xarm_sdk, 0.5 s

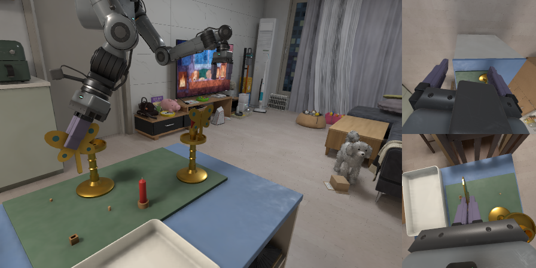R 103 -697 238, -37 -39 -84, -72 70 0, 6. L 536 -19 332, -2 -17 -98, 61 -78 12, 94. Base. Camera 379 -1208 456, 6 94 -34, 100 -4 5
right.set_servo_cartesian([103.2, -696.6, 237.5, -179.7, -32.7, -134.2])
right.set_gripper_position(54)
left.set_servo_cartesian([536.2, -19.0, 331.7, 173.0, 7.1, 37.1])
left.set_gripper_position(850)
base.move(0.0, 0.0, 0.0)

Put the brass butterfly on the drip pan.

right.set_servo_cartesian([94.6, -587.2, 280.1, -180.1, -32.4, -134.9])
right.set_gripper_position(0)
left.set_servo_cartesian([536.1, -18.9, 331.8, 173.0, 7.1, 37.1])
